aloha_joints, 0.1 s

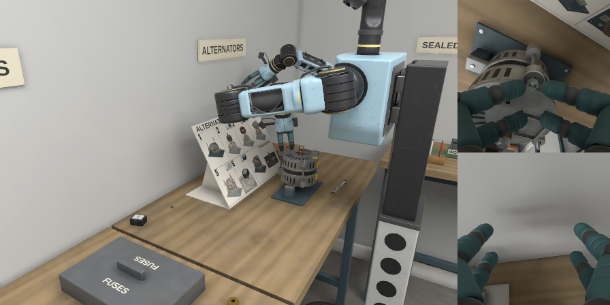R joints 55 63 -42 119 43 -78 141, 586 -302 330, 78 -9 -61, -11 -99 0, 87, tips 19 -52 131, 19 52 131, -19 52 131, -19 -52 131. L joints 78 13 -92 110 -95 85 32, 301 -50 141, -14 -7 -99, 44 -90 0, 14, tips 19 15 109, 19 -15 109, -19 -14 109, -19 14 109. Torso joints 786. Base. Camera -151 1065 565, 50 -79 -34, -85 -53 0
[1.359, 0.233, -1.598, 1.918, -1.659, 1.485, 0.563, 0.12, 0.019, 0.015, 0.109, 0.019, -0.015, 0.109, -0.019, -0.014, 0.109, -0.019, 0.014, 0.109, 0.956, 1.104, -0.730, 2.071, 0.745, -1.356, 2.460, 0.78, 0.019, -0.052, 0.131, 0.019, 0.052, 0.131, -0.019, 0.052, 0.131, -0.019, -0.052, 0.131, 0.786, 0.000, 0.000, 0.000]

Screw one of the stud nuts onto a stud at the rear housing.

[1.307, 0.265, -1.565, 1.967, -1.779, 1.453, 1.230, 0.12, 0.019, 0.015, 0.108, 0.019, -0.015, 0.109, -0.019, -0.014, 0.109, -0.019, 0.014, 0.109, 0.954, 1.105, -0.731, 2.071, 0.743, -1.354, 2.461, 0.78, 0.019, -0.052, 0.131, 0.019, 0.052, 0.131, -0.019, 0.052, 0.131, -0.019, -0.052, 0.131, 0.787, 0.000, 0.000, 0.000]
